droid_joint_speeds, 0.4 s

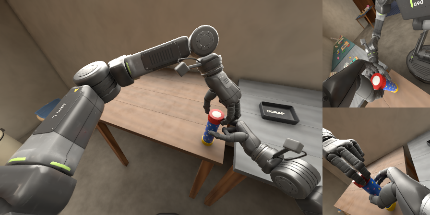R joints 32 40 -38 122 48 -28 81, 472 -13 100, 1 98 -21, 100 -1 3, 33, tips 16 22 124, 24 70 125, 6 69 125, -10 43 56, -22 42 51. L joints 102 22 -77 84 119 -81 -51, 472 -7 162, 0 1 -100, 40 92 1, 44, tips 14 -17 124, 24 -76 125, 7 -76 125, -10 -42 56, -22 -42 51. Torso joints 181. Base. Head 23 36. Camera 157 32 485, 64 31 -71, 38 -92 -7

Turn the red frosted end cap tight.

[0.00, 0.00, 0.00, 0.00, 0.00, 0.00, 0.00, 0.82, 0.000, 0.000, 0.000, 0.000, 0.000, 0.000, 0.000, 0.000, 0.000, 0.000, 0.000, 0.000, 0.000, 0.000, 0.000, 0.34, 0.32, -0.39, 0.81, -0.98, 0.73, 2.36, 0.46, 0.001, 0.007, 0.000, 0.000, -0.011, 0.000, 0.000, -0.011, 0.000, 0.001, 0.005, 0.016, 0.000, 0.003, 0.010, -0.001, 0.000, 0.000, 0.000, 0.00, 0.00]
